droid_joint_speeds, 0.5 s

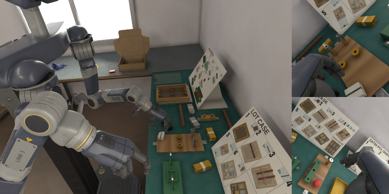R joints 92 68 -46 112 77 -101 5, 370 -424 372, 0 0 -100, 100 0 0, 96, tips 15 -12 123, 23 106 124, 6 106 125, -9 40 66, -21 39 60. L joints -67 8 40 99 -15 -67 15, 454 18 78, 4 -1 -100, -98 20 -4, 48, tips 15 -15 124, 24 -78 126, 6 -78 126, -10 -40 66, -22 -39 59. Torso joints 662. Base. Camera 488 -706 782, -10 82 -56, 99 4 -12

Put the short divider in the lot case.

[0.00, 0.00, 0.00, 0.00, 0.00, 0.00, 0.00, 0.00, 0.000, 0.000, 0.000, 0.000, 0.000, 0.000, 0.000, 0.000, 0.000, 0.000, 0.000, 0.000, 0.000, 0.000, 0.000, 0.00, -0.03, 0.00, -0.06, 0.01, 0.09, 0.02, 0.50, 0.000, 0.000, 0.000, 0.000, 0.000, 0.000, 0.000, 0.000, 0.000, 0.000, 0.000, 0.000, 0.000, 0.000, 0.000, 0.000, 0.000, 0.000, 0.000]
